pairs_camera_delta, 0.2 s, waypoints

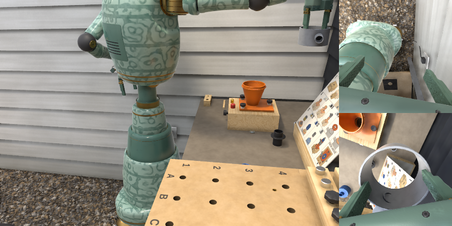R 621 -363 1278, 4 91 40, 93 -18 33, 94. L -244 -138 1831, 14 93 35, 47 -37 80, 110. Base. Camera 1395, -4 -92 -39

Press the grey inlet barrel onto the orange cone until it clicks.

R: position x=+0 y=-1 z=+1 rotation rx=+0.6 ry=-0.5 rz=-0.3 grip=+7 | L: position x=+0 y=+0 z=+1 rotation rx=-0.1 ry=+0.1 rz=-0.5 | base forward=-4 left=-5 turn_left=-0.9
